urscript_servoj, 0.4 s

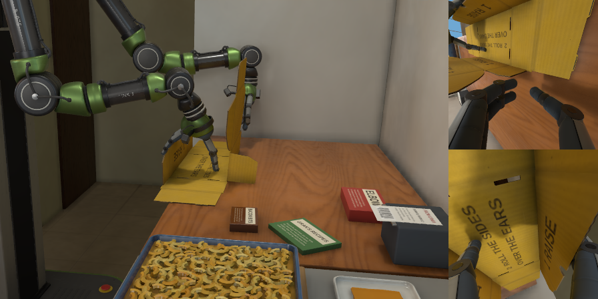R joints -16 2 99 5 -71 -149, 481 -41 37, -21 36 -91, -96 11 27, 126, tips 0 -78 144, 12 76 146, -12 74 146. L joints 11 28 71 0 -98 -104, 618 240 86, -3 -64 -77, 4 76 -64, 20, tips 0 19 145, 12 -18 146, -12 -18 147. Torso joints 641. Base. Camera 690 -1322 419, -9 96 -26, 99 10 3
servoj([-0.2716, 0.0342, 1.7288, 0.0841, -1.2444, -2.5968]) # right
rq_move(0) # right
set_thumb([0.000, -0.078, 0.144]) # right
set_index([0.012, 0.076, 0.146]) # right
set_middle([-0.012, 0.074, 0.146]) # right
servoj([0.1959, 0.4839, 1.2369, 0.0005, -1.7170, -1.8135]) # left
rq_move(214) # left
set_thumb([0.000, 0.019, 0.145]) # left
set_index([0.012, -0.018, 0.146]) # left
set_middle([-0.012, -0.018, 0.147]) # left
set_torso([0.641])
set_base([0.000, 0.000, 0.0000])

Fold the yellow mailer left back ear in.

servoj([-0.2655, 0.0503, 1.6814, 0.1052, -1.2629, -2.6009]) # right
rq_move(13) # right
set_thumb([0.000, -0.071, 0.147]) # right
set_index([0.012, 0.070, 0.148]) # right
set_middle([-0.012, 0.072, 0.147]) # right
servoj([0.1457, 0.5220, 1.0628, 0.0288, -1.5857, -1.7492]) # left
set_thumb([0.000, 0.020, 0.146]) # left
set_index([0.012, -0.018, 0.147]) # left
set_middle([-0.012, -0.019, 0.147]) # left
set_base([0.000, 0.000, 0.0002])
